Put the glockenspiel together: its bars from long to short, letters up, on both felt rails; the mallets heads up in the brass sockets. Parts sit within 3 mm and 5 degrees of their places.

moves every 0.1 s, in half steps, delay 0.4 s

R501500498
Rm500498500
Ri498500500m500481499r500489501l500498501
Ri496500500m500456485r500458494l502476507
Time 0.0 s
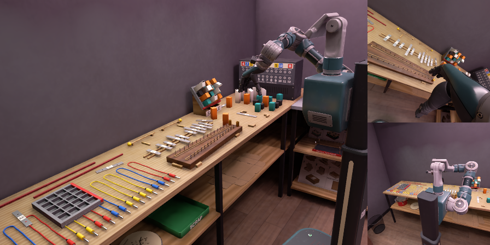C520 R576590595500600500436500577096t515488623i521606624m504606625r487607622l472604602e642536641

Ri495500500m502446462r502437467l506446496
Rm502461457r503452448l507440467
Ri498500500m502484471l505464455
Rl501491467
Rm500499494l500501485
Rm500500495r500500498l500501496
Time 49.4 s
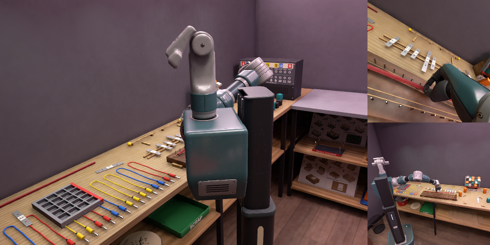C520 R520648612489599490428499569000t516541624i518551625m506545563r490543556l478542551e570557537

Re502514505
hold
hold
R497498497
hold
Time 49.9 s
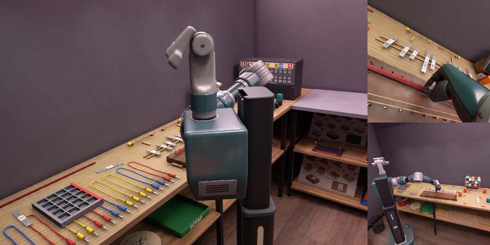C520 R518649612487599490430498572000t516541624i518551625m506545563r490543556l478542551e571560537

hold
hold
R499504497
R497508497e502518505
R497512497498500499500e504524506
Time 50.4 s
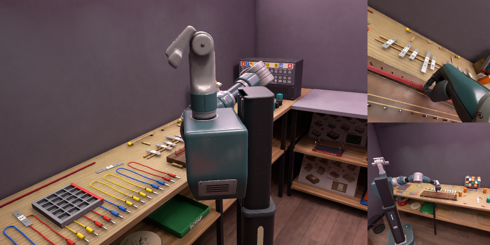C520 R518649612487599490430498572000t516541624i518551625m506545563r490543556l478542551e572560537

R497512497497500501500e504526506
R497514497497500501500e502524507
R496514499497500503500
R498512499497500503500
R498510499497500503500
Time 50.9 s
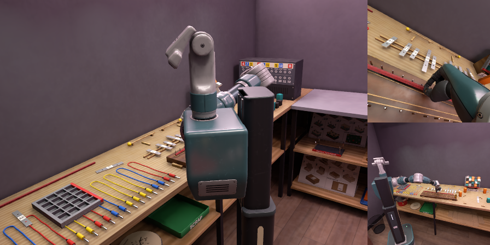C520 R518651612487598489430499572000t516541624i518551625m506545563r490543556l478542551e573563537

R499508497497500501500i500495498
R499508497497500501500t501503499i500497499m500500501r500499501
Rm500500502l501499501
Rt500503499r500499502l501499502
Rm500499502
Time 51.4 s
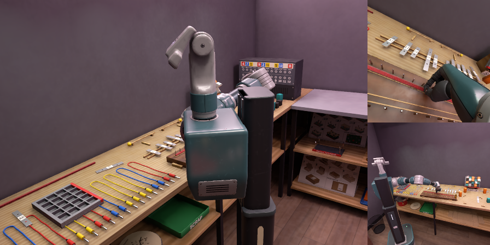C520 R518654612484598486430499572000t515542623i518548624m506545563r490543556l478542551e573567538

hold
hold
R496508499
R496508501
hold
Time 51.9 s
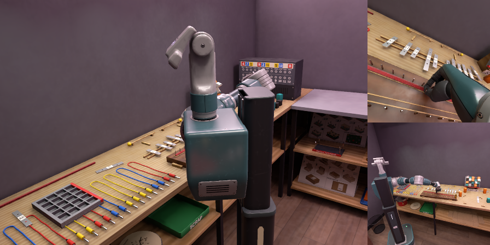C520 R518654612484597485431499572000t515542623i518549625m506544566r490542559l479541553e573568538

R496508501
R494508500
R493508502
hold
hold
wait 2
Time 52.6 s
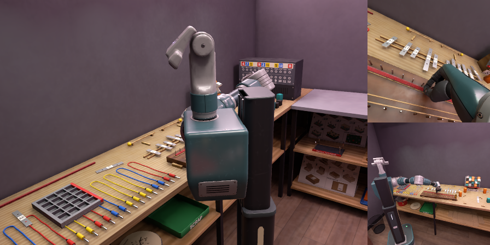C520 R518654612484597485431500572000t516541623i518547624m506544566r490542559l479541553e573568539

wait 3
R496504499t500504499i500500499m500500501r500500501l500500501
R497500497t499500500i499505501m500500504r500500502
R499498496t499495500i498511501m500500506r500501504l501498503
R499496496t499494500i498511501m500500506r500498506l501498504
R502492494t499494501m500500505r500498504
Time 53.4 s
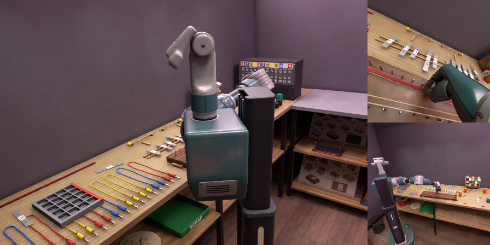C520 R518654613484598485430500572000t516540624i518547624m506544566r490542559l478541553e572568539

R502488494m500500502r500499503
R502490494l500500502
Rr500500501
hold
hold
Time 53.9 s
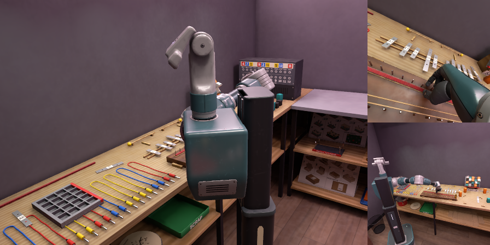C520 R518653612484598485430500572004t515533624i516560625m506544574r490540565l479539558e573567538

R501496496
R505492493
R510490491e496484499
R512494490e488472504
R510500491e489482507
R505506493e494494504
R502506494
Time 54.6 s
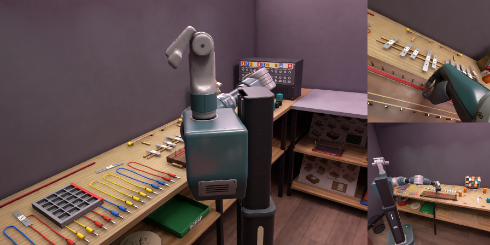C520 R519651612484597485430499572005t515532625i516560625m506544574r490540566l478538559e574565537

R499506496
R499506497
hold
R499502497
R499502497
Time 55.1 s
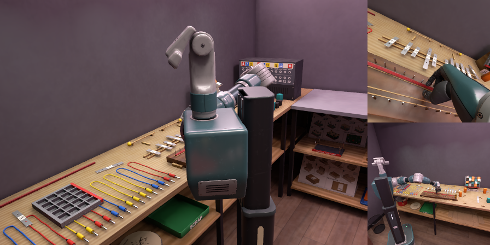C520 R521652610484597485430499572005t515532625i516560625m506544574r490540566l478538559e573562537

R499502497
hold
hold
hold
hold
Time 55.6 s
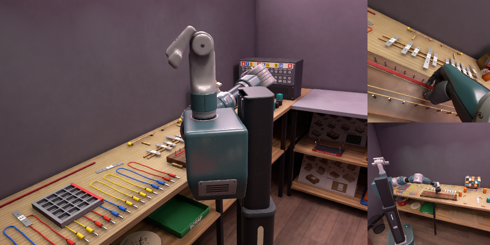C520 R522653610484597485430499572005t515532625i516560625m506544574r490540566l478539559e573563537

hold
R496500499
R496502499
R499504497
R499504497t500501500
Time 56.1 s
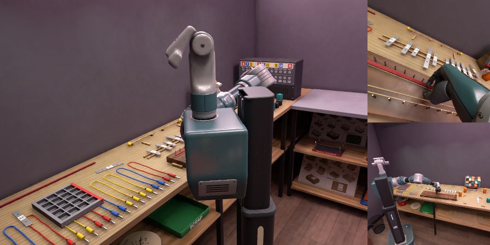C520 R522653610484597485430499572005t515532625i516560625m506544574r490540566l478539559e573563537

Ri499504502
hold
hold
Ri499505501
Ri499506501
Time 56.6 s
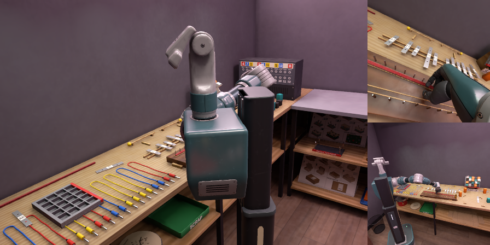C520 R522654610484597485430499572003t515533625i516558624m506544574r490540566l478538559e573563537

hold
Ri499507501
Ri499508501
R496502499
hold
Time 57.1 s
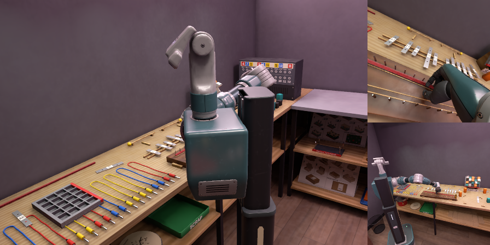C520 R522654610484597485430499572003t515533625i516558625m506544574r490540566l478538559e573563537

Ri498508502
R496500499
R496494499i498509502
R496490501
R493492502e501508503
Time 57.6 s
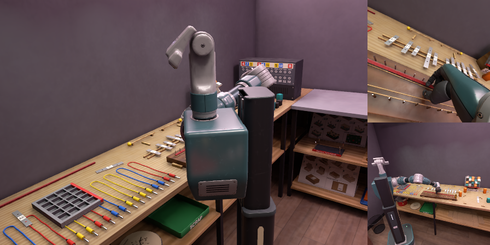C520 R522654610484597485430499572003t515533625i516559625m506544574r490540566l478538559e573563537

R493496502e503516503
R496500501i500496500e504516501
R498502499i501494499e501514503
R499504497
R499504497
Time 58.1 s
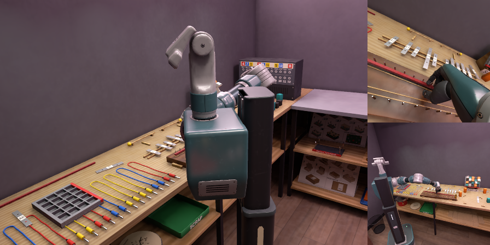C520 R521653611484597485430499572008t515533625i515567627m506544574r490540566l478538559e573564537

R499504497i500499500
hold
R499502497
hold
hold
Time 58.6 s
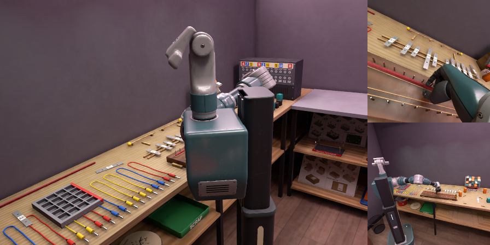C520 R521654611484597485430499572005t515533625i516561626m506544574r490540566l478538559e574565537

hold
Ri500499500
Ri500499499
Ri500498499
hold
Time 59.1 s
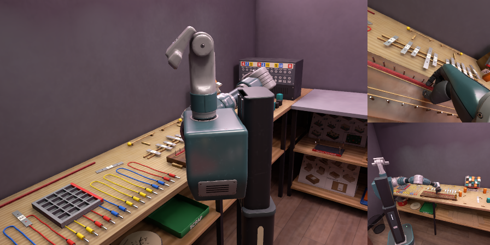C520 R521654611484598485430499572005t515533625i515561626m506544574r490540566l478538559e574566537

hold
hold
hold
R496494499
R496490499i500501501
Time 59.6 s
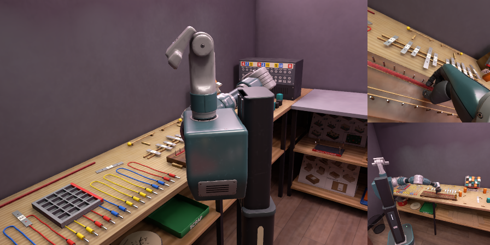C520 R521654611484597485430499572004t515533625i516560625m506544574r490540566l478538559e574566537

R496486499
R496486499
R496490499
hold
hold
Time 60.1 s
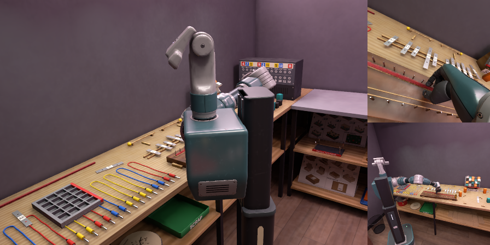C520 R521653611484598485430499572004t515533625i516561626m506544574r490540566l478538559e574565537

hold
R498498499t500506500i500493500
R496498499
R496498501t500506500i501492499
Rt500506500i501494499
Rt501505498i501493498
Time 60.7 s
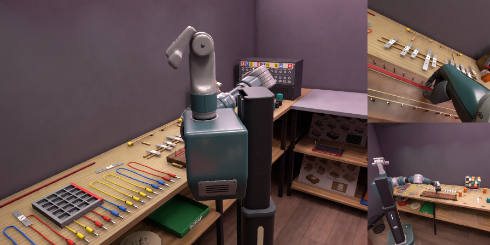C520 R520651611484598485430499572002t515535625i516559626m506544574r490540566l478538559e573564537

Rt501509496i502489496m500500497r500500497l501501498
Rt501508497i502490497l501501497
Rt501505499i501495499m500500497r500500497
Rm500500497r500500497l500500498
Rm500500497l500501498
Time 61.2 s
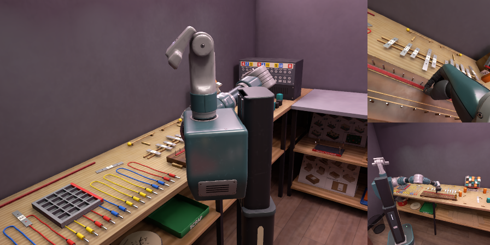C520 R520651611484597485430499572000t515540624i517551625m506544573r490540565l479539559e573564537

Rt500503499i500500499m500500499r500501499l500500499
Ri500501500m500500502r500500502l500500502
Rt500503499m500500504r500500503l500499503
Rt500503499i500502500m500500504r500500503
Rr500500502l501500502
hold
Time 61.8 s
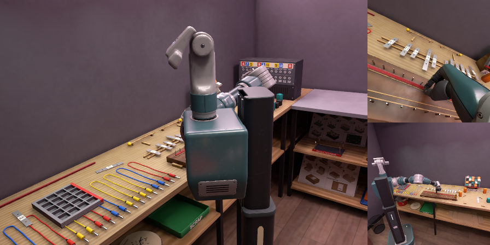C520 R520651611484597485430499572000t515539625i517550625m506544569r490541561l479540555e573564537

R497498497t500504499m500500501
Ri500501500
hold
Ri500502500
Rt500503499
hold
Rr500500501
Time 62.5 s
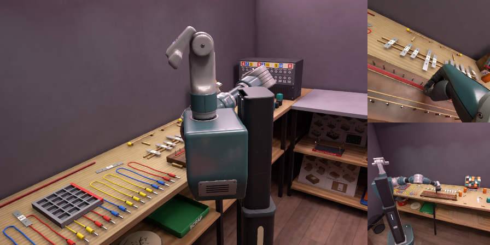C520 R520651611484598485430499572000t515539625i518550625m506544574r490540565l479539559e573564537

Rt500504499
hold
hold
hold
Rt500503499
hold
hold
Rt500504499
Ri500501500r500500499
hold
hold
Rt500503499
hold
hold
Rt500504499
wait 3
R497500497t500503499i500502501
R493502495t500499499i499506501
R493504495t500493499i499512501r500500501
R494506498t500490500i498514501l500500501e503516503
R496506499i498513500
R499508497i499505499
hold
hold
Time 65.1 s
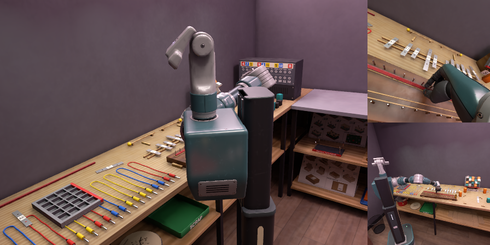C520 R519652611484598485430499572004t514533624i517560626m506544574r490540566l479539559e573565537

R498498499i499500500
Rt500501500
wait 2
R499502496
R502506494
R502506494
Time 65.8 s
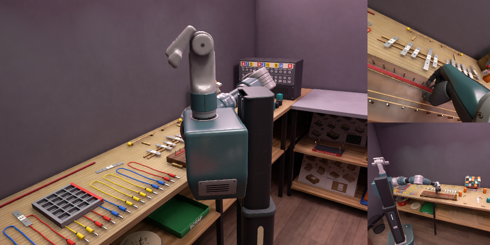C520 R519653611484597485430499572010t515529624i515565626m507544574r490540566l479539560e574566537

R502504494
R501502496
R501502496
R499502496e493498508
R499502496
R499502496
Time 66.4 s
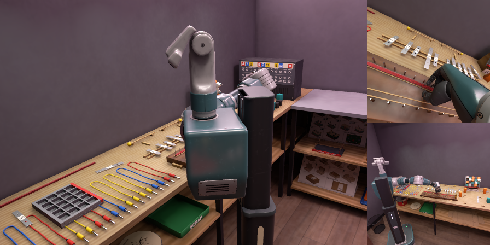C520 R520655610484597485430499572010t515530624i515565626m507544574r490540566l479539560e574567537

hold
Ri500499500
hold
R499500497
Ri500498499
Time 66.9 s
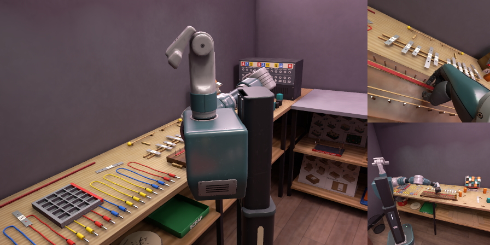C520 R520655610484598485430499572010t515530624i515565626m507544574r490540566l479539560e574566537

hold
Ri500498499
Ri500498500
hold
hold
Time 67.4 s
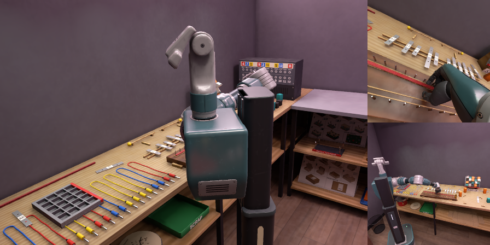C520 R520655610484597485430499572010t515530624i515564625m507544574r490540566l479539560e574566537

Ri500498499
hold
Ri500497499
hold
hold
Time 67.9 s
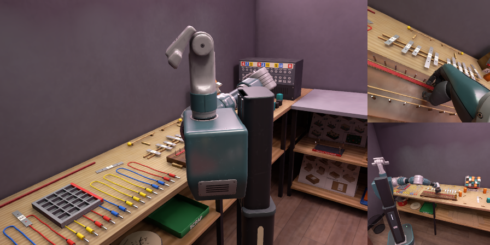C520 R520655610484597485430499572010t515530624i515565626m507544574r490540566l479539560e574566537

hold
hold
Ri500496500
hold
hold
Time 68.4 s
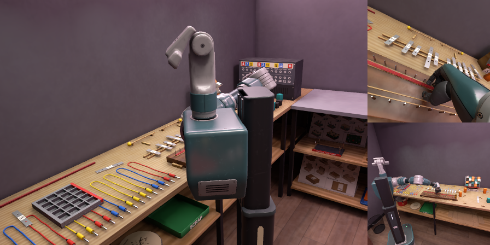C520 R520655610484597485430499572010t515530624i515564625m507544574r490540566l479539560e574566537

Ri501496499
hold
R498500499
R496498501
R494494500
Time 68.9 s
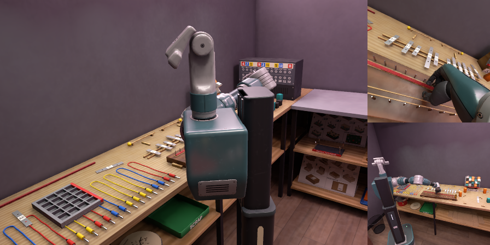C520 R520655610484597485430499572010t515530624i515564626m507544574r490540566l479539560e574566537

R494490500
R496482499i499500500
R496474499i499502501e493482502
R499470497i499504501e486468503
R499472496e483464505
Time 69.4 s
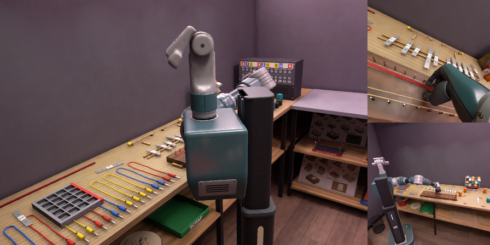C520 R520655610484597485430499572008t515530624i516561625m507544574r490540566l479539560e574566537

R501480496e488478504
Re492490504
R499498497
hold
hold
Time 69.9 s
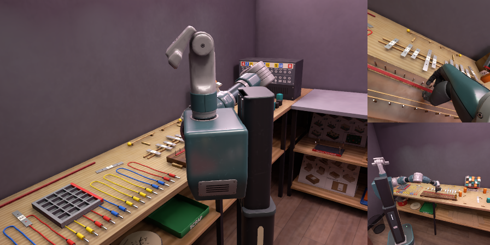C520 R520648610484598485430499572010t515530625i515564626m507544574r490540566l479539560e571558537

hold
R503506497
R508516496
R508520496
R504520495
R502516494
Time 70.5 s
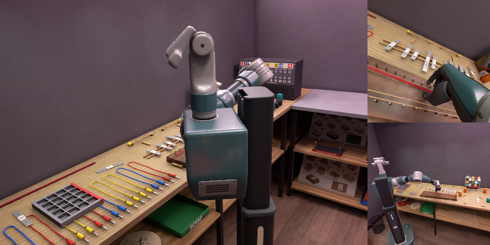C520 R520648610484597485430499572010t515530625i515564626m507544574r490540566l479539560e571558537

R499512496
R499506497e503516503
R499506497e503516503
R499508497e501512504
Re498508506
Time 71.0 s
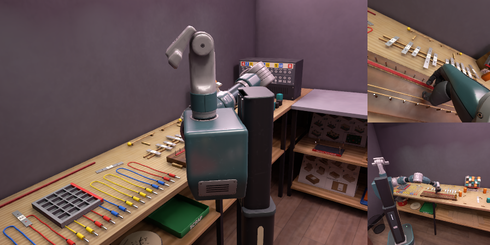C520 R522653609484597485430499572010t515530625i515564626m507544574r490540566l479539560e572562537

R499510497i500501500
hold
R499504496i500499499
hold
hold
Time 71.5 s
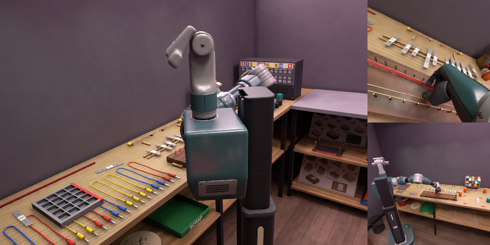C520 R522654610483597485430499572011t515530625i515566626m507544574r490540566l479539560e573563537

Ri500498500
hold
Ri500497500
hold
R499504496
Ri500496500
R499500496
R499494496
R499486496i500496499e492486504
R499478496e488476504
R497478497e488478504
R497486497i499502500e492490506
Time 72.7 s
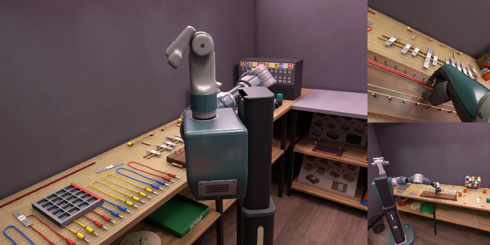C520 R522654610483597485430499572010t515530624i515565626m507544574r490540566l479539560e573563537

R498494499i499503500e494496504
Re496502505
Ri500502500
hold
hold
